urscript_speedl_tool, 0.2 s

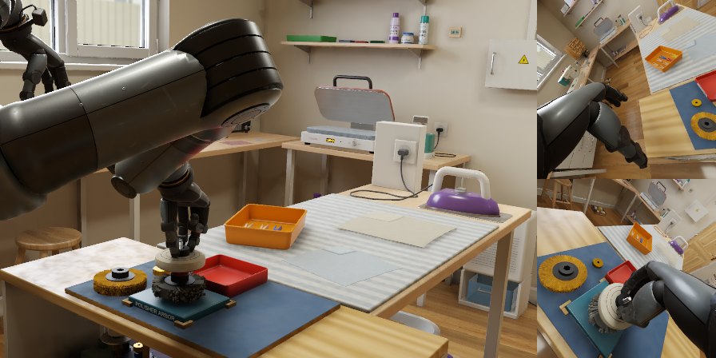R -142 329 1020, 0 100 -1, 32 1 95, 22, tips 17 28 123, 25 67 124, 6 66 123, -13 41 60. L -419 98 1144, 0 100 0, -30 0 -95, 96, tips 17 13 122, 29 -106 123, 6 -107 125, -18 -107 121. Camera 1291, 1 19 98, 100 -4 0

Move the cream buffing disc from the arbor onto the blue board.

speedl(in_tool([0.001, 0.003, -0.006, 0.00, 0.00, 0.00]), a=5) # right
rq_move(237) # right
set_thumb([0.003, 0.005, 0.000]) # right
set_index([0.000, 0.000, 0.000]) # right
set_middle([0.000, 0.000, 0.000]) # right
set_ring([0.000, 0.005, -0.009]) # right
speedl(in_tool([0.000, 0.000, 0.000, 0.00, 0.00, 0.00]), a=5) # left
rq_move(0) # left
set_thumb([0.000, 0.000, 0.000]) # left
set_index([0.000, 0.000, 0.000]) # left
set_middle([0.000, 0.000, 0.000]) # left
set_ring([0.000, 0.000, 0.000]) # left
